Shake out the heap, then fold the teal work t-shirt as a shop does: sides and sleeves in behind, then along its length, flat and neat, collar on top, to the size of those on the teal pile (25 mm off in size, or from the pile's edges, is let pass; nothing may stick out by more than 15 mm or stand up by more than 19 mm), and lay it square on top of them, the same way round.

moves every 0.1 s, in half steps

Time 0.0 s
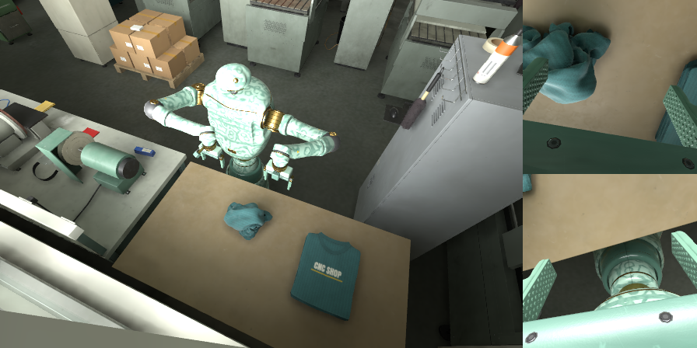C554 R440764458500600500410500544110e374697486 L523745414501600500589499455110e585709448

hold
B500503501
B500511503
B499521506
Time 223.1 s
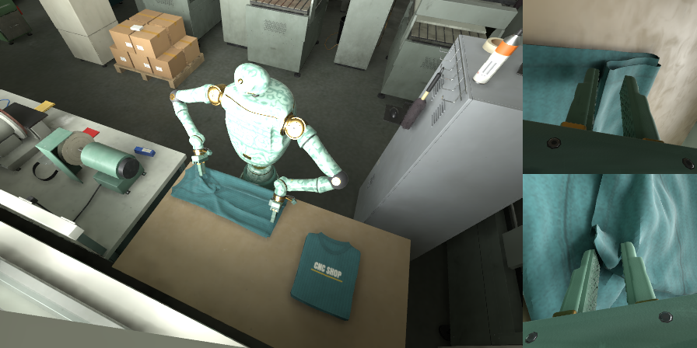C554 R415812472512577437469443424023e377736562 L520815399477579443470439427022e595737415

R504492514 L507494512
R504492514500500500511 L507496512500500500511
R506492513 L507496512
R506492513 L507494512
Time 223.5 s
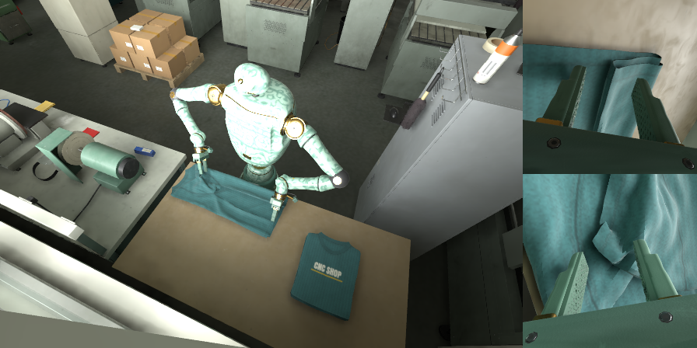C554 R416810474512577437469443424045e377734564 L522814401477579443470439427045e597736416

R503494512503500501500 L506494510502500499500
R505496511506500501500 L504496510504500500500
R506494513512502500500 L505494511510500496500
R505492516516504499500 L507490515513500494500
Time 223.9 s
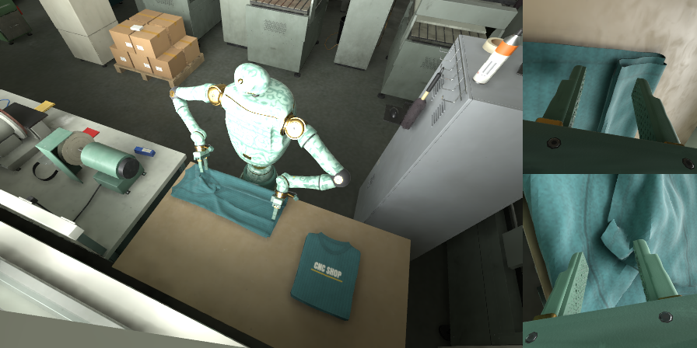C554 R417809477511580441468447422045e376733565 L523813403478581446469442425045e598735416

R505490516521504499500 L509486514517500494500
R506486513522504498500 L509482514519500493500
R505484508523504499500 L506480510521498492500
R505480504524504501500 L506478506521498492500
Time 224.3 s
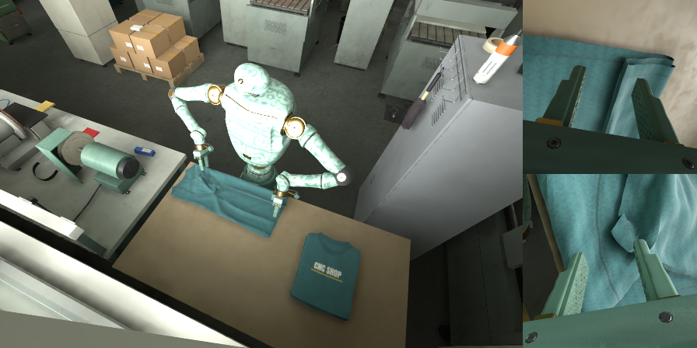C554 R418807480510587452466458416045e375732562 L525810406482588456467453418045e599730416

R501478494525504503500e488512458 L504476500521500492500
R498476485525504506500 L504474495521500492500e502474492
R494474475526504507500 L502472492522500493500e499472491
R491472468523504507500 L501472487520500494500
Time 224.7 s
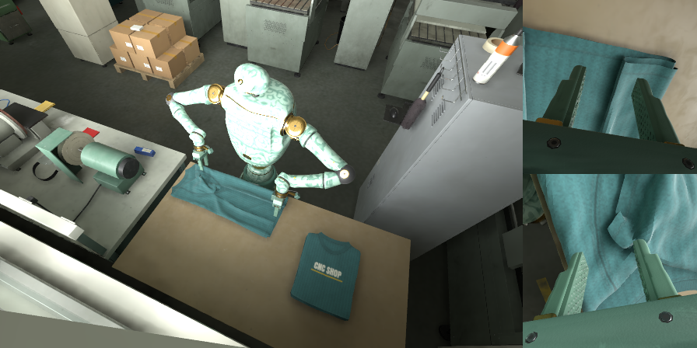C554 R418801477505596471464475410045e373736551 L526803405489595472464470412045e600725414

R488468458523502507500 L501470483519500493500
R486466452523502507500 L501466478521498492500
R489466448523504507500 L499468477519498493500
R489470453519504504500 L498472478516500495500
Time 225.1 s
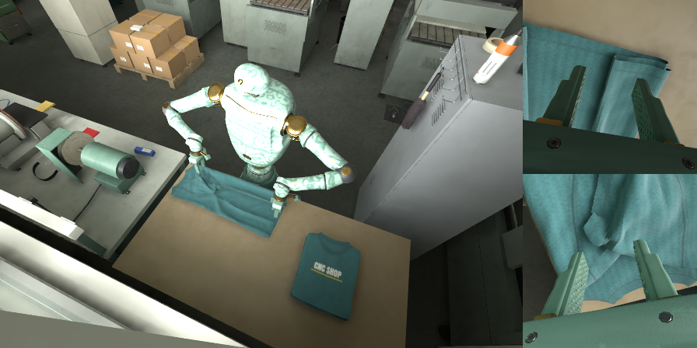C554 R415794468500599488463489408045e372737532 L526796401494599486463485408045e599721413

R492476465512502504500 L498480485511500495500
R495484477507500503500 L497486492508500497500
L501492497
R499498498
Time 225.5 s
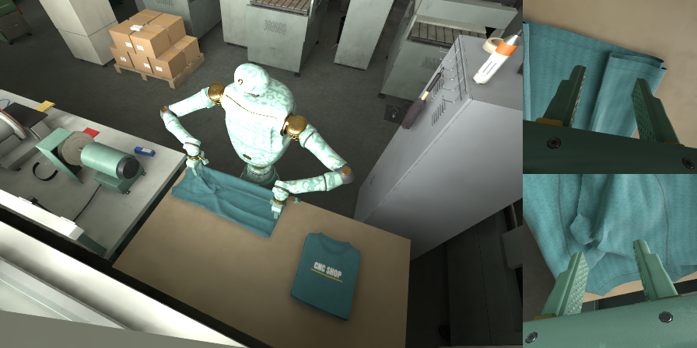C554 R414791462498600495463495407045e372736523 L525793398497600492463492408045e598720412

L500500500
hold
hold
hold
R500502500502504499500
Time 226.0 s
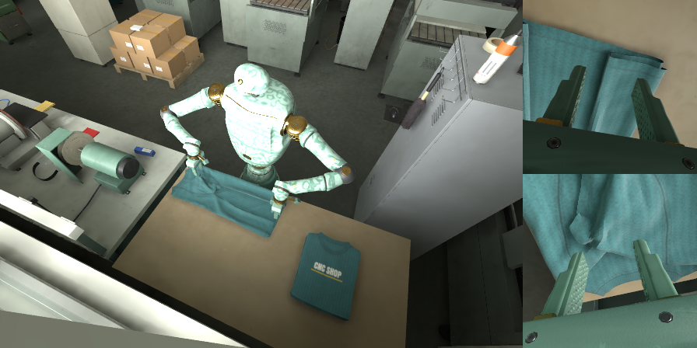C554 R414791462498600495463495407045e372736524 L525793398497600492463492408045e598720412

R500504500502506499505
R501508497502510499500
R500512496503516498505
R498520494503520498500
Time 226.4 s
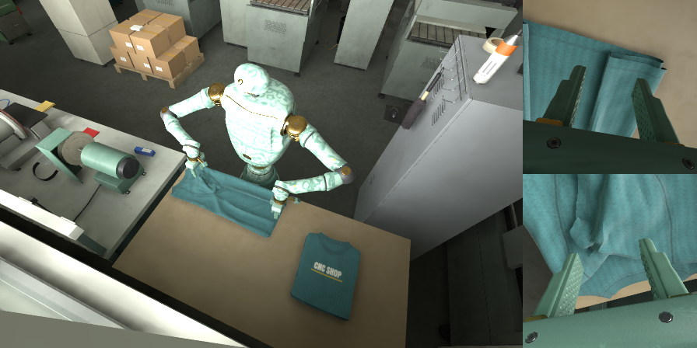C554 R414793461499600497454497411055e372736522 L525793398497600492463492408045e598720412

R498526494503522498504
R498532497503524498500
R501536497505524497505
R501540497505524497500
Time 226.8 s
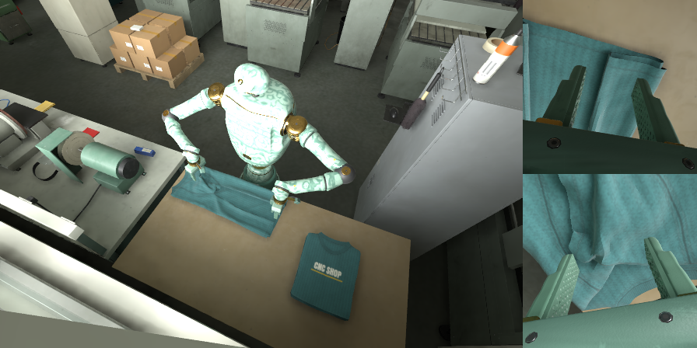C554 R414800460501600500440501420064e374739521 L525793398497600492463492408045e598720412

R499542498503522498503
R500544500503520498500
R500546500503518498500
R500546500
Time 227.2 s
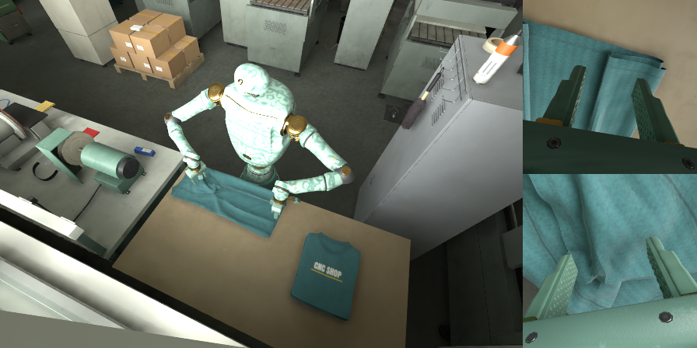C554 R413811460503600504428505431067e376744520 L525793398497600492463492408045e598720412

R501546502500504500500
R501534502
R501520502498500501506
R501508502
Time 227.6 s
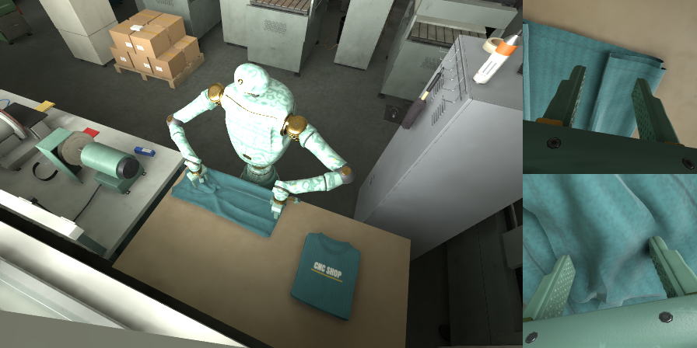C554 R414818460503600503427504431073e378748521 L525793398497600492463492408045e598720412

R505502504499500498506
R505500504
R503500505500500500506
R503498505
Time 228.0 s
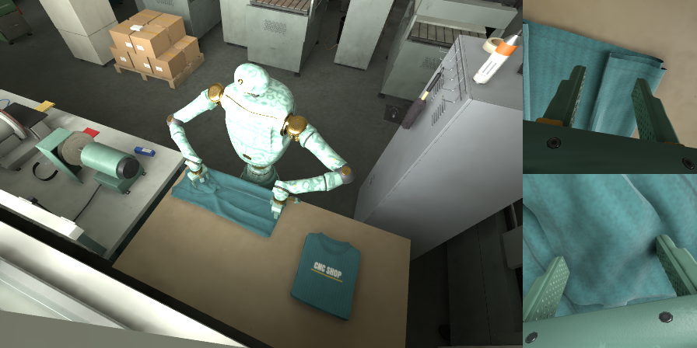C554 R414818461504600503427505432083e378748521 L525793398497600492463492408045e598720412

R505498504500500500505
R505498504
R506500506500500500505
R506500506
